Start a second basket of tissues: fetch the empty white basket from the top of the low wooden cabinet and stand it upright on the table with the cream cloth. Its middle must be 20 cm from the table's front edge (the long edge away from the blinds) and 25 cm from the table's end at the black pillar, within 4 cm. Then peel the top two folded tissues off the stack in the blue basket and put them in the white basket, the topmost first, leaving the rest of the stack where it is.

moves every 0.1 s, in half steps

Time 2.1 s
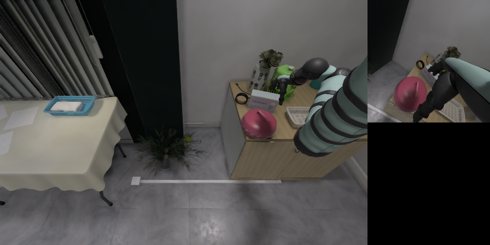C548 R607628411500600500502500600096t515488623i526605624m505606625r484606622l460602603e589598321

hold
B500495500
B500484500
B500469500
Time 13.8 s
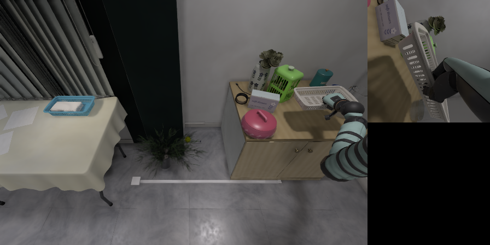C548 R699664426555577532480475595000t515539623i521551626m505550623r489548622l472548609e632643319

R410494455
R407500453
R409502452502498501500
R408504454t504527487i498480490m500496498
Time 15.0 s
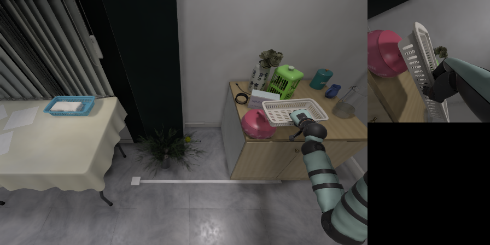C548 R641664396555577534478474594000t515539624i521550625m505550623r489548622l472548609e611644273

R440502467r501493496
R445502471
R450500474
R468500483
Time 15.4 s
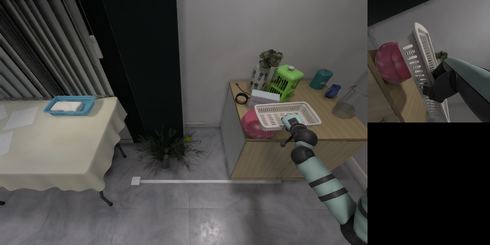C548 R628664389554576535477474594000t515539624i521550625m505550623r489548622l472548609e623643271

R487502494
hold
hold
hold
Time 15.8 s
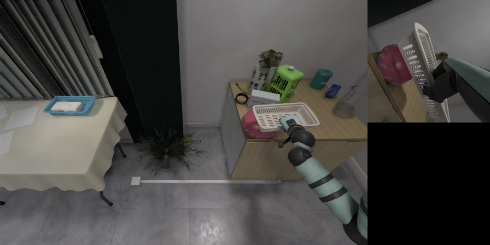C548 R626665389555577534477474594000t515539624i521550625m505550623r489548622l472548609e624643272

B500502500
B500505500
B500508500
B499511500
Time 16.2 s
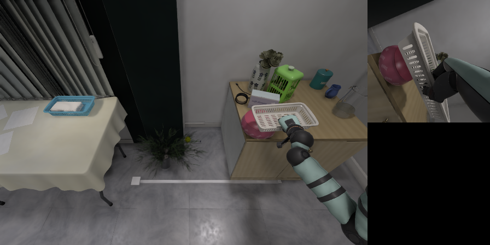C548 R625665389554577534477474594000t515539624i521550625m505550623r489548622l472548609e622643272

B499515500
B499519500
B499523500
B498526499
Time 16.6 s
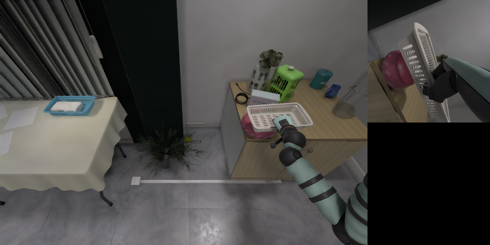C548 R617665388554577534477474594000t515539624i521550625m505550623r489548622l472548609e614643271

B498530499
B498533500
Rt503526488i498480490 B498536500
B498539500
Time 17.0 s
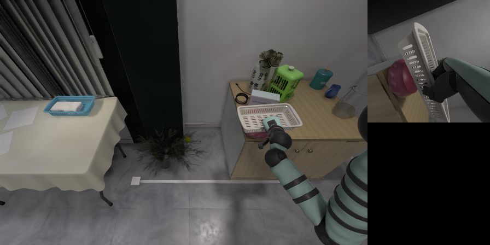C548 R602665388555577534477474594000t515538624i521550625m505550623r489548622l472548609e600643271

B498543499
B497546499
B497548500
B497551500
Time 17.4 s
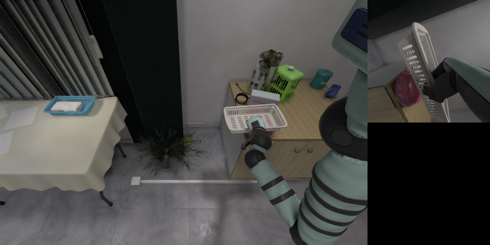C548 R583665387555577534478474594000t515538624i521550625m505550623r489548622l472548609e580643270

B497554499
B497556499
B497559500
B496561500
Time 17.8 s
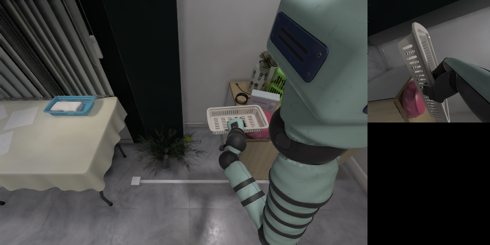C548 R558665386555577534478474594000t515538624i521550625m505550623r489548622l472548609e555643269

B496563499
B496565499
B496567499
B496569500
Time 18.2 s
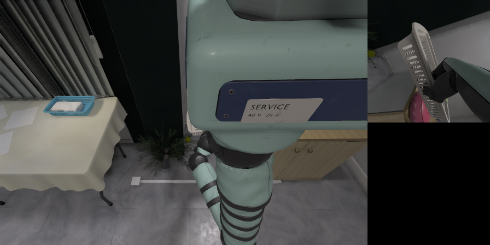C548 R529665385555577534478474594000t515538624i521550625m505550623r489548622l472548609e526643268

B496570500
B496571499
B496572499
B496573499
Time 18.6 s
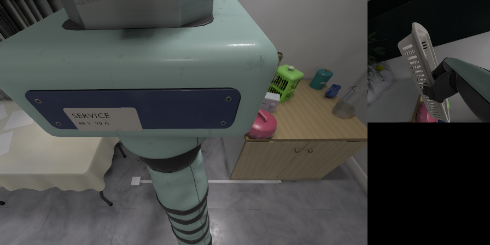C548 R498665384555577534478474594000t515538624i521550625m505550623r489548622l472548609e495643267

B496574499
B496575499
B496575499
B496575500
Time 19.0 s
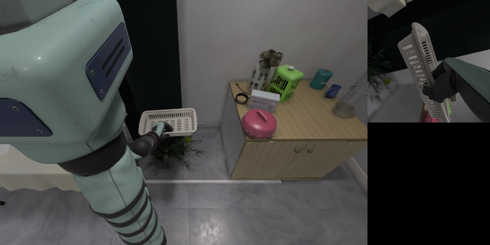C548 R465665383555577534478474594000t515538624i521550625m505550623r489548622l472548609e462643267

B495575500
Ri498479489 B495575499
B496575499
B496574499
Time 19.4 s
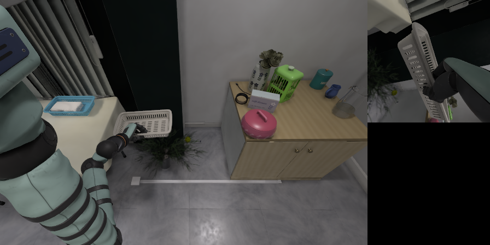C548 R432665382555577533478474594000t515538624i521550625m505550623r489548622l472548609e428643266

B496573499
B496573499
B496572500
B496570500
